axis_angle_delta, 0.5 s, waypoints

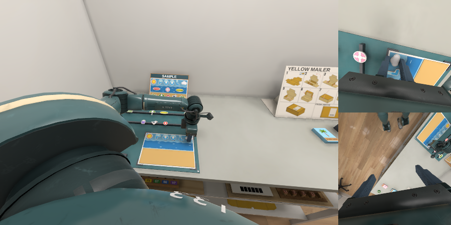R 408 -85 505, 0 0 -100, 0 100 0, 110. L 446 272 16, 0 0 -100, -76 -65 0, 28. Base. Head 45 42. Camera 88 59 548, 53 52 -67, 71 -71 0

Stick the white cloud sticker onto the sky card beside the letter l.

left position: 0.0 0.0 1.0; rotation: -0.46 -0.70 -0.54 0.1; gripper: 1.3
